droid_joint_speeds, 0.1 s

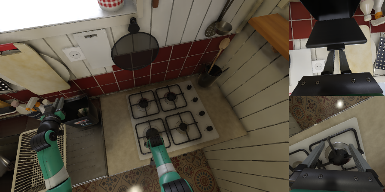R joints -28 37 17 0 -54 28, 335 -23 73, 0 0 -100, 0 100 0, 80. L joints 39 6 102 9 -43 -10, 421 502 347, 77 48 -41, -53 85 0, 12. Torso joints 566. Base. Camera 261 15 924, 44 11 -89, 23 -97 0

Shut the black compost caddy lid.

[0.00, 0.03, -0.07, 0.00, 0.04, 0.00, 0.00, 0.04, -0.22, -0.13, 0.10, 0.15, -0.11, 0.85, 0.000, 0.000, 0.000, 0.00]
